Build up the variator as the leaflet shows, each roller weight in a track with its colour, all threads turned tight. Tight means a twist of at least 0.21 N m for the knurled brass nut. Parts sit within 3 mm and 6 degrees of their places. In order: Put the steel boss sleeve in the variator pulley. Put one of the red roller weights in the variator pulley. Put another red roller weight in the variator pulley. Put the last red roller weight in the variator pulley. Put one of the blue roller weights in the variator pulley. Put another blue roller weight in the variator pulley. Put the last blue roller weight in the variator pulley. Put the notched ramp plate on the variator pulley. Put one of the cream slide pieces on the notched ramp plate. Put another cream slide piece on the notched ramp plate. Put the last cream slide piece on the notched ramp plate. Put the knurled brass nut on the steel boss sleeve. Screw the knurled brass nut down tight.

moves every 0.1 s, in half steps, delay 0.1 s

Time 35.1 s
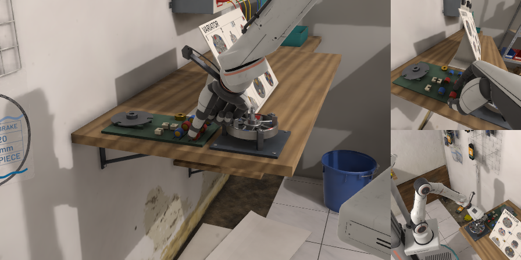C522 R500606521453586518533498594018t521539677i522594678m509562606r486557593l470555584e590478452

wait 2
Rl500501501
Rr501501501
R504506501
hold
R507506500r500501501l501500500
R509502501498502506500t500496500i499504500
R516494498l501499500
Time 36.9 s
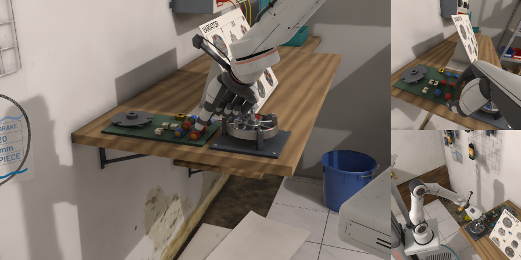C522 R504600520451585518534500594024t521535676i522598678m509562606r486557594l469555585e598476449

R487520506499504502500t500502500i499497500
R482530505t500504500i499495500
R485528504502504501500i500495500
R492520502t500504501i500494500
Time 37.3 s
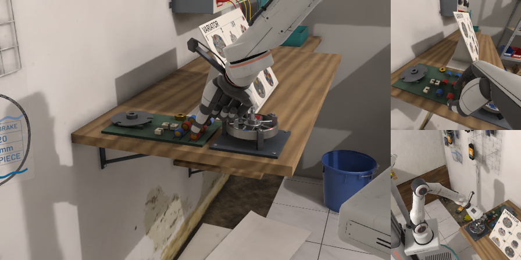C522 R502603521451585518535501594021t521537676i521595678m509562606r486557594l470556584e593477450

R496516499t500503500i500494500
R497516501499502504500t500504500i500494500
Rt500505500i501494500l501500500
Ri501494500
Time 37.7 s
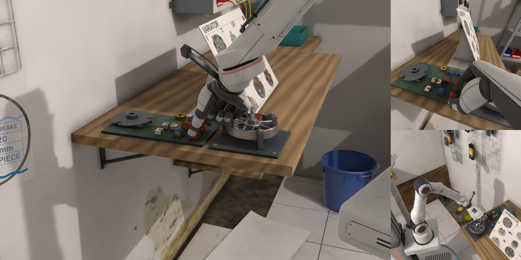C522 R500605522453586519536499593012t521541677i522588678m509562606r486556593l469555584e589479452

Rt500505500i501494500
Rt500505500i501494500
Rt500505500i500500499
Rt500501499i500498499
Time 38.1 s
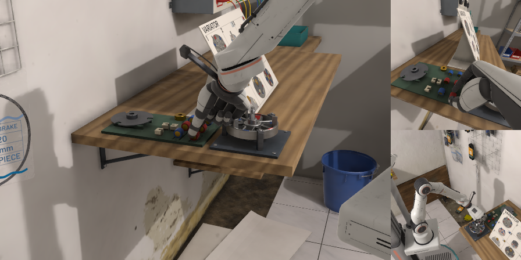C522 R500605522453586519536499593004t521546677i523582679m509562606r486556593l470556584e589479452

R506508499t500500499i500499500
Rt500498500i500500501
Rt500498500i500501500
Rt500497500i500502499
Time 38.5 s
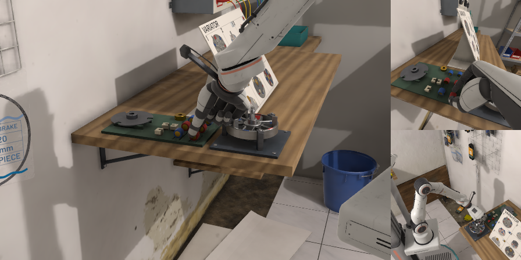C522 R500605522453586519536499593005t521546677i523583679m509562606r486556593l470556584e589479452

Rt500497500i500503499
Rt500494500i499507500
Rt500492500i499511500
Rt500496500i499508500
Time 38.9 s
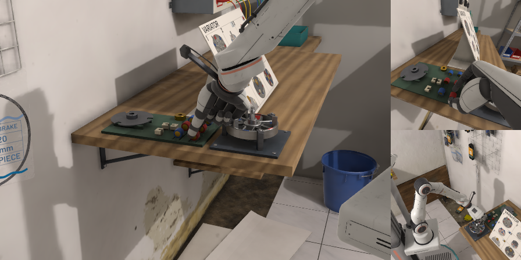C522 R500605522453586519536499593011t521542677i522586678m509562606r486556593l470556584e589479452

Rt500499500r500501501
Rt500501500
Rt500501500l500500501
R504506501
Rr500501501
hold
Rr500502501
R507504500t500498500i499503500
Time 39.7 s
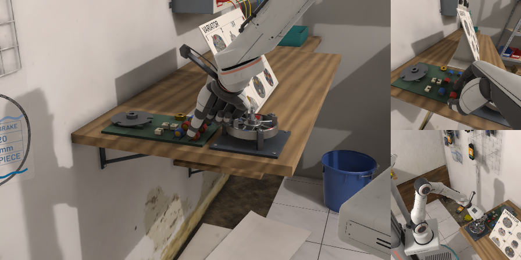C522 R500605521453586519537499593018t521538677i522594678m509562606r486557594l470556585e589479452

R514494497t500496500i499504500
R521484495
R524476492i500502500
R521472495r500499500l500500499
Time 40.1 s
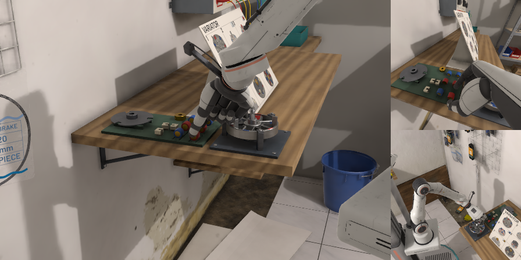C522 R501603521452585519537500593024t521535677i521597678m509562606r486558595l470556586e592478451

R518480495
R509490497l500499499
hold
hold
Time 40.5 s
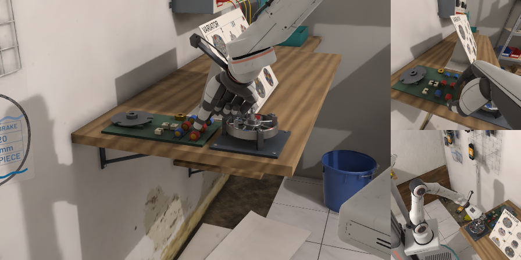C522 R504600520451585519537500593024t521535677i521598678m509562606r486557594l470555585e597476449

hold
R496512502
R491524503500498500500t500503500i500496500
R486532503t500505500i500494500
R486534503501498506500t500505500i500494500
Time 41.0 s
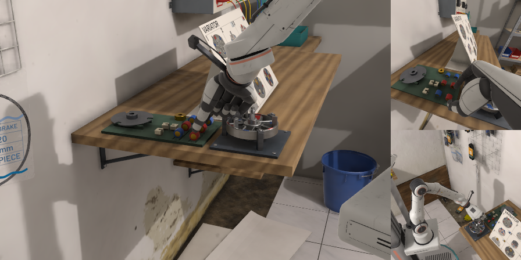C522 R503601520452586519536500593023t521535677i522597678m509562606r486557594l471555584e595477450

R492524502t500505500i500494500l499500501
R497518501t500504500i500494500
R497518501499500504500t500504500i500494500
Rt500504500i501493500
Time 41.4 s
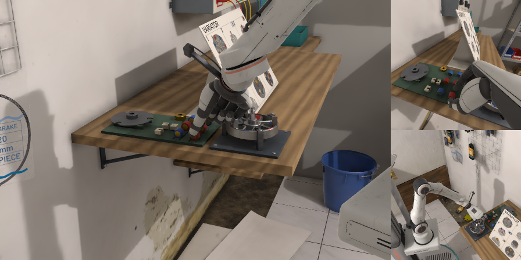C522 R500605521452586519535499594012t521542677i522589679m509562606r486557594l470555585e590478451

Rt500504500i501493500
Rt500505500i501493500
Rt500505500
Rt500502499i501495498
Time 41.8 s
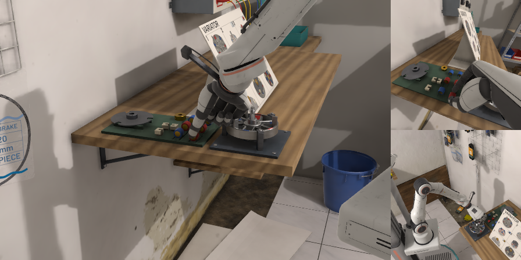C522 R500606521453586519534499594004t522546677i523582679m509562606r486557594l469555585e590478451

Rt500503499m500500499r500500499l500500499
Rt500501500i500499500l500500499
R504508501t500501500i499502501m500500501r500500501l500500501
Rt500499500i499502501m500500501r500500501l500500501
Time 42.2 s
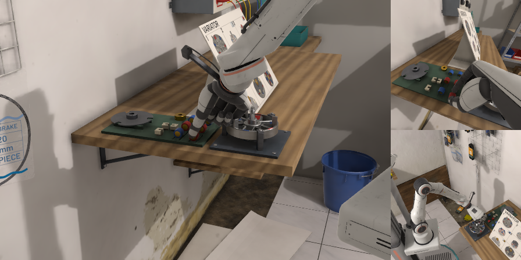C522 R500606521453586518534499594004t521546677i523581679m509562605r485556593l469555584e590478451

Rt500498500i500502500
Rt500497500i500503500
Rt500494500i499507499l501500500
Rt500490500i499513500r501501500
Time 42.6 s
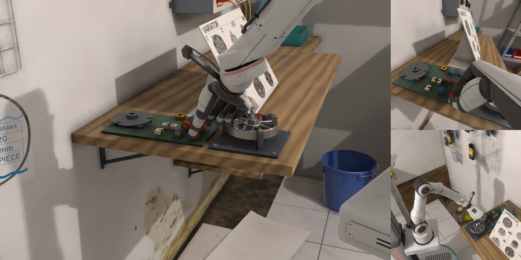C522 R500606521452586519534499594009t521544677i522585679m509562606r485556594l469555585e590478451

Rt500494499i499509499
Rt500499499l501501500
Rt500502500r501501501
Rr501502501
